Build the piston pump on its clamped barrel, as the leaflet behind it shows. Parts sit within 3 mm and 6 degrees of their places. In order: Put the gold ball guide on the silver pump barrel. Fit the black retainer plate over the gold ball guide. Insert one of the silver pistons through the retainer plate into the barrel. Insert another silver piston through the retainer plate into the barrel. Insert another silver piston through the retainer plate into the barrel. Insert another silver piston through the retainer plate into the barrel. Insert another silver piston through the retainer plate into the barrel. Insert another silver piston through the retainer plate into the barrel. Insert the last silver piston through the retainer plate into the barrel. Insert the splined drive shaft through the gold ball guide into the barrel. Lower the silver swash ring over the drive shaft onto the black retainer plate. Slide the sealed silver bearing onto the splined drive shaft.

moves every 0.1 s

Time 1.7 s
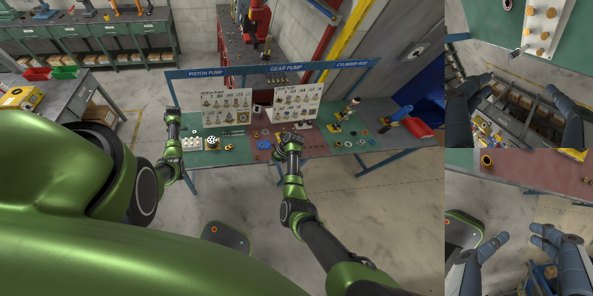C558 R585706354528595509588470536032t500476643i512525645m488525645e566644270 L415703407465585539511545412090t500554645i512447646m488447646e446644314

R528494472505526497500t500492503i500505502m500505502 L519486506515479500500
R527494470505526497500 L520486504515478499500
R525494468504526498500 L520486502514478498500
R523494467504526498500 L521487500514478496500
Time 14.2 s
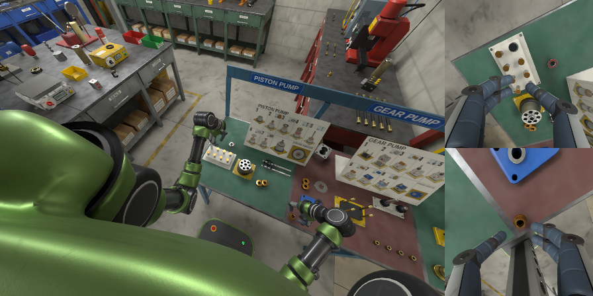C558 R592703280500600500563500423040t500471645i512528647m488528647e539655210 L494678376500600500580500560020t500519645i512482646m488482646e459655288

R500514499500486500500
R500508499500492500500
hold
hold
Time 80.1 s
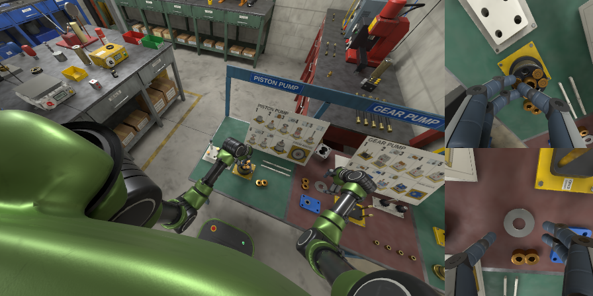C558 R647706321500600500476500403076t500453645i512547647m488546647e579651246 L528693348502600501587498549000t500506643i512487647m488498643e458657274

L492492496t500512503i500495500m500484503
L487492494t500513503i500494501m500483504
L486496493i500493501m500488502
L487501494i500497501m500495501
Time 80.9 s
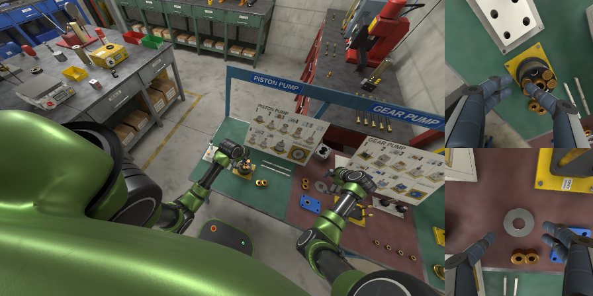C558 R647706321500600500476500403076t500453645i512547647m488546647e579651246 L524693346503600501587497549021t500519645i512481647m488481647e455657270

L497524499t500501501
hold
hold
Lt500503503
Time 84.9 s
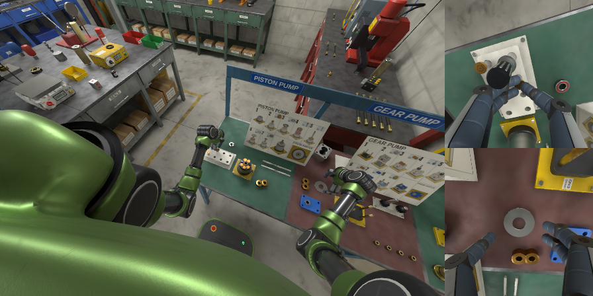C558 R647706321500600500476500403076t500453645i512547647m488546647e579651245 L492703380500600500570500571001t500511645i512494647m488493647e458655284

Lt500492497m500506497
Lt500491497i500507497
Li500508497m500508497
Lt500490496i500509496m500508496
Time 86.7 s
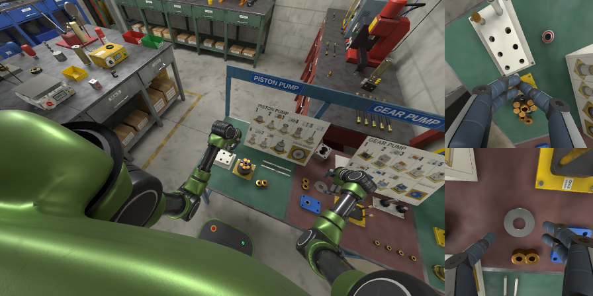C558 R647706321500600500476500403076t500453645i512547647m488546647e578651245 L516683364500600500582500558000t500510645i512493646m488492647e462655282

L557482460500509499500
L556486461499509499500
L550493465499510499500
L538503473500510500500
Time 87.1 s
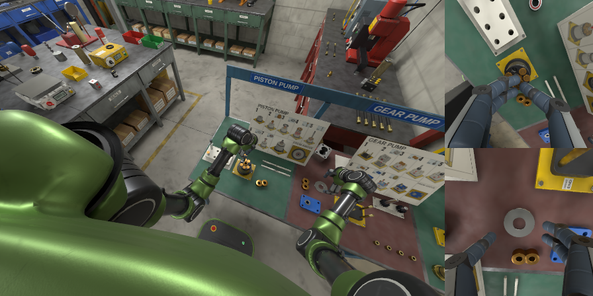C558 R647706321500600500476500403076t500453645i512547647m488546647e578651245 L533678353500600500587500549000t500510645i512494646m488492646e466655282

L525508482500509500500
L513507490
L505504495
hold
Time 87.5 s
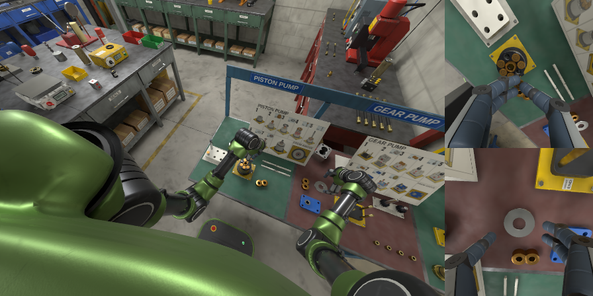C558 R647706321500600500476500403076t500453645i512547647m488546647e578651245 L539680348500600500590500543000t500510645i512494646m488492646e467655282

L499500499500500499500
hold
hold
L498499498507500498500
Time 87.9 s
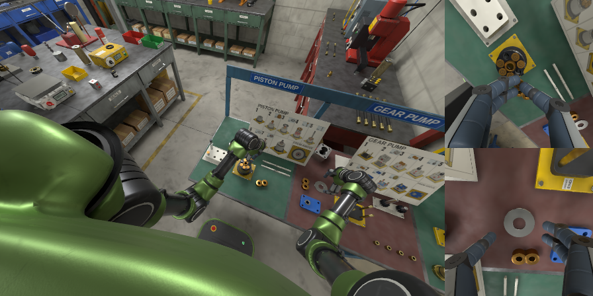C558 R647706321500600500476500403076t500453645i512547647m488546647e578651245 L540681348500600500590500543000t500510645i512494646m488492646e467655282

L497500497512500496500
L496500496512500496500
hold
L498499498504500499500
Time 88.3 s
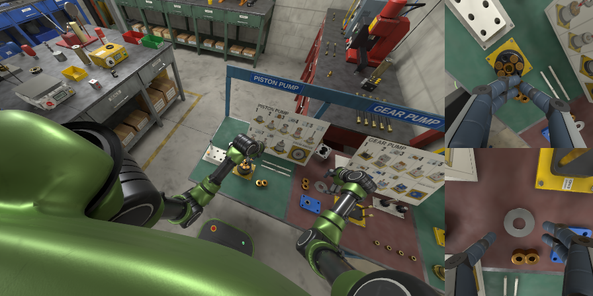C558 R647706321500600500476500403076t500453645i512547647m488546647e579651245 L539681348504599511590492542000t500510645i512494646m488492646e463656277

hold
hold
L499499500
hold
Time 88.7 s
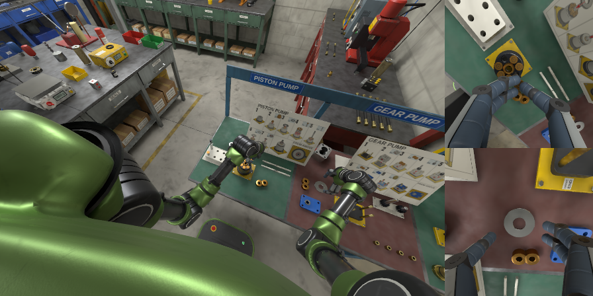C558 R647706321500600500476500403076t500453645i512547647m488546647e578651245 L539681348504599512590492542000t500510645i512494646m488492646e463656277

L498501499502500497500
L497505499504500494500
L497508499504500494500
L497509499
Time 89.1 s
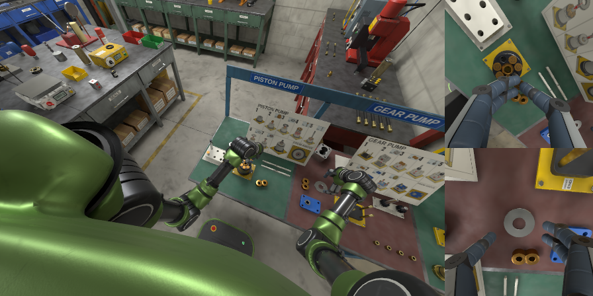C558 R647706321500600500476500403076t500453645i512547647m488546647e578651245 L539682348508599515590487542000t500510645i512494646m488492646e460657274

L498509499
L498510499501500499500
L498511499
L498513499
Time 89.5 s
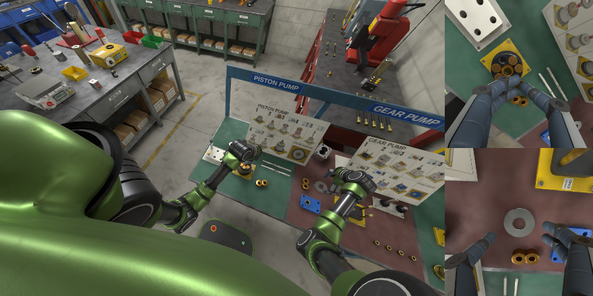C558 R647706321500600500476500403076t500453645i512547647m488546647e579651245 L539685348509598516590485542000t500510645i512494646m488492646e459657273

L498516499
L498519499
L498521499
L497526498
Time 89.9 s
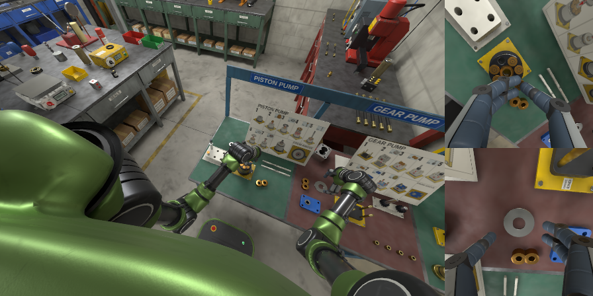C558 R647706321500600500476500403076t500453645i512547647m488546647e579651246 L539688348510598517589483541000t500511645i512495646m488494645e458657272

L497525498
hold
hold
hold
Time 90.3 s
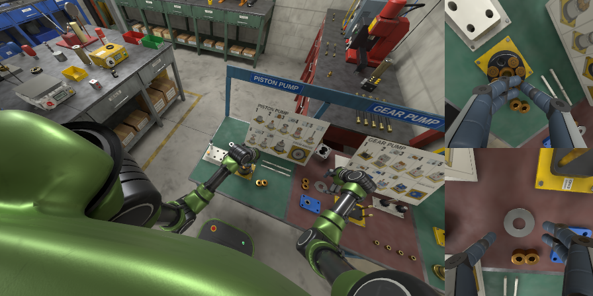C558 R647706321500600500476500403076t500453645i512547647m488546647e579651246 L539692348511598517589483541000t500511645i512495646m488494645e457657272

hold
hold
L498500500494500504500t500486493i500508496m500508497
L501494501490500506500t500495497i500500499m500500499
L508492501486499509500t500505499i500490500m500491501
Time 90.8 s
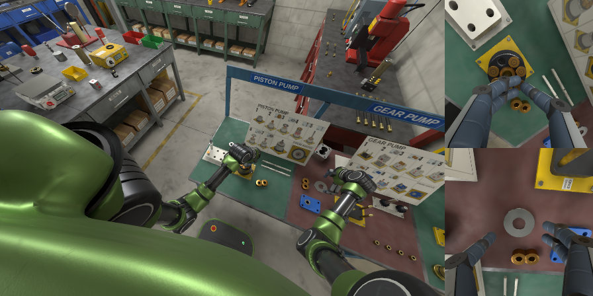C558 R647706321500600500476500403076t500453645i512547647m488546647e579651246 L539692348508599514590487542000t500511645i512495646m488493645e459657273

L515492500486499509500t500509500i500487501m500488501
L518493498489499506500t500511501i500487501m500489501
L516499497t500506502i500491501
L510510498t500502501i500496500m500497500
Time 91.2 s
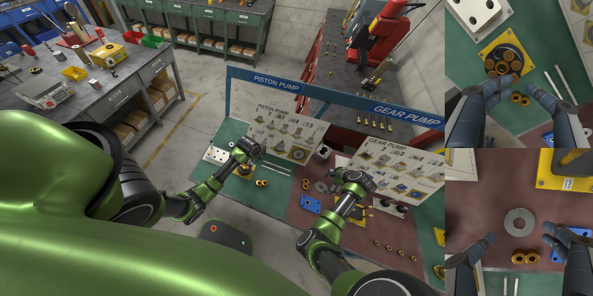C558 R647706321500600500476500403076t500453645i512547647m488546647e578651245 L544691347501600501590499544021t500519645i512481647m488482646e467655280

L504519499i500501500
L501525499i500502500m500501500
L499529499
L499525499i500499503
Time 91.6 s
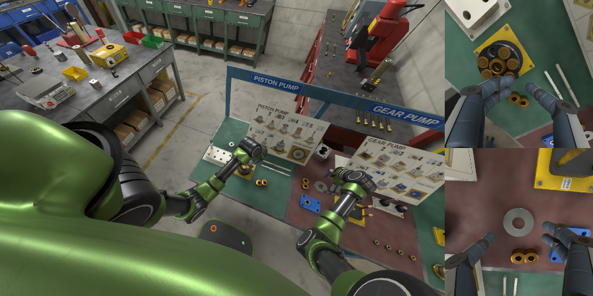C557 R647706321500600501476501403076t500453645i512547647m488546647e579651246 L546695348500600501590500544020t500520646i512484643m488481646e468655282

Li500497504
Li500495506
Li500494507
Li500493507
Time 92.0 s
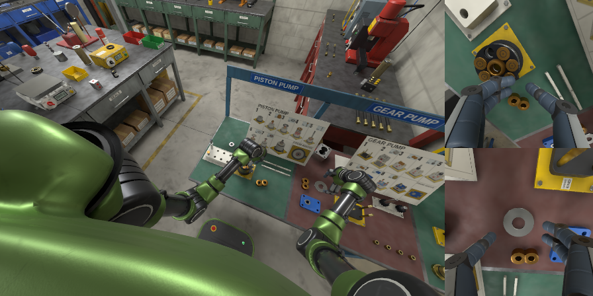C557 R647706322500600501476501403076t500453645i512547647m488546647e579651247 L546696349500600501590500544019t500520646i512486643m488482646e468655282

Li500492508
L499511500i500490508
L499501500
L497489500i500489508
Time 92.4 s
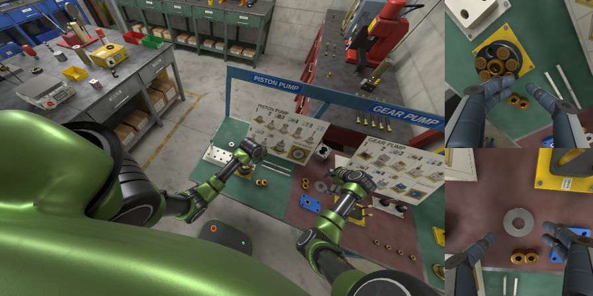C557 R647706322500600501476501403076t500453645i512547647m488546647e579651247 L546695349500600501590500544019t500520646i512486646m488482646e468655282

L490474502499501499500i500488507
L479462506i500487505
L462463512500501499500i500497500
L446474517i500505496
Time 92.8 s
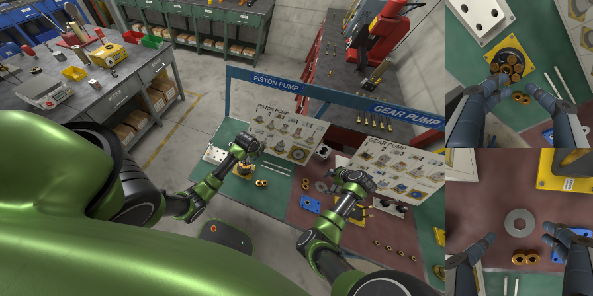C558 R647706321500600500476500403076t500453645i512547647m488546647e578651245 L539686350501600500590499543025t500520646i512475651m488482646e466655281

L435489522i500507495
L430499525
L429504527
L429505527500501501500
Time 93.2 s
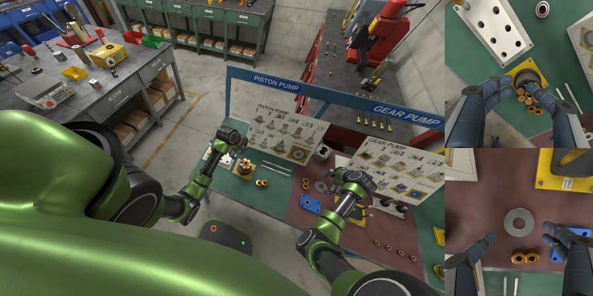C558 R647706321500600500476500403076t500453645i512547647m488546647e579651245 L521685357501600500590499543021t500520646i512481647m488482646e461656279

L429506526
L429506526
L428507525
L429509525
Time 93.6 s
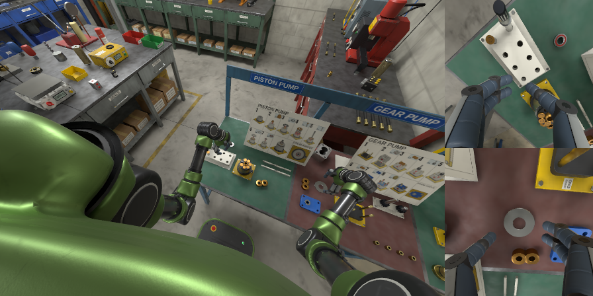C558 R647706321500600500476500403076t500453645i512547647m488546647e579651245 L497687366501600500591500542021t500520646i512481647m488482646e457656279

L431514525
L436521523500501500500
L453530517
L471536510
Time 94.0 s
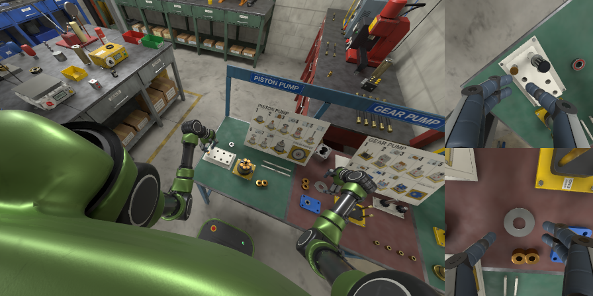C558 R647706321500600500476500403076t500453645i512547647m488546647e579651245 L480693372501600500591499542021t500520646i512481647m488482646e455656281

L487536504
L495530501
L498520499
hold
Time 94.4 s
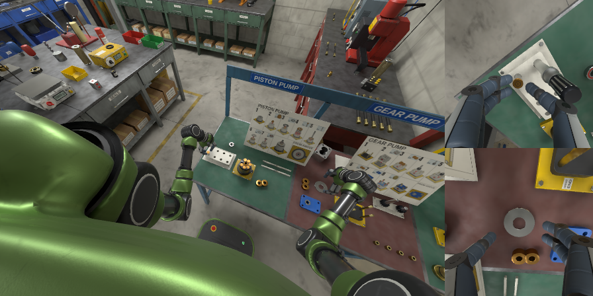C558 R647706321500600500476500403076t500453645i512547647m488546647e579651245 L476703373501600500591500541021t500520646i512481647m488482646e454656281

hold
hold
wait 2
Lt500494500i500505500m500505500
hold
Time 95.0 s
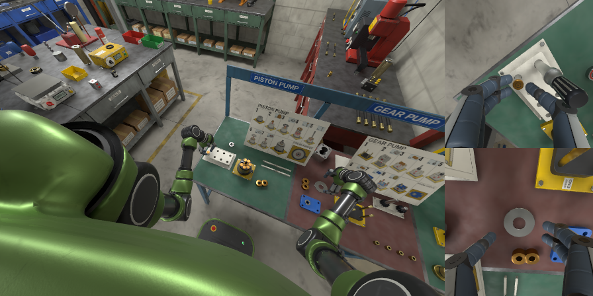C558 R647706321500600500476500403076t500453645i512547647m488546647e579651245 L476704373501600500591500542020t500519646i512482647m488482647e454656280

Lt500494500i500505500m500505500
Lt500494500i500505500m500505500
Lt500494500i500505500m500505500
Lt500494500i500505500m500505500
